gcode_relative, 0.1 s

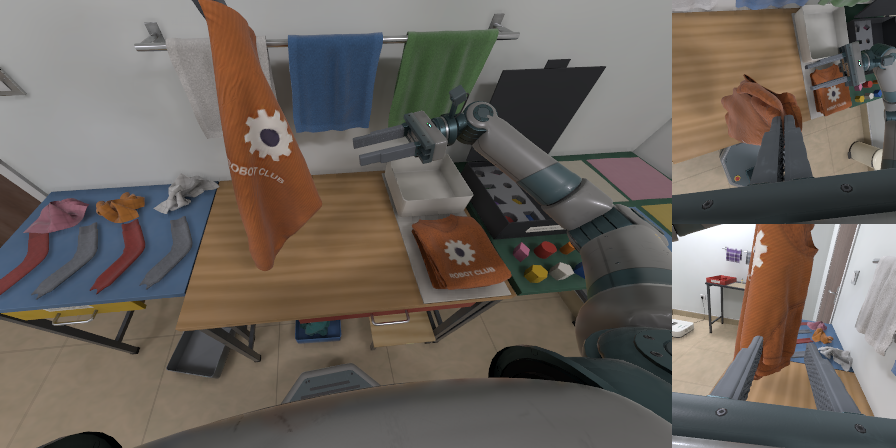R 571 -146 365, -1 99 -15, 100 1 0, 54. L 537 72 621, 9 -41 -91, -12 -91 40, 3. Base. Camera 130 -14 685, 60 -10 -79, -17 -99 0

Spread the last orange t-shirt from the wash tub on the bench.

T1 G91 G1 X1.1 Y0.4 Z0.1
T2 G91 G1 X-0.1 Y-0.5 Z0.0 A0.4 B-1.7 C-3.9 S2.5
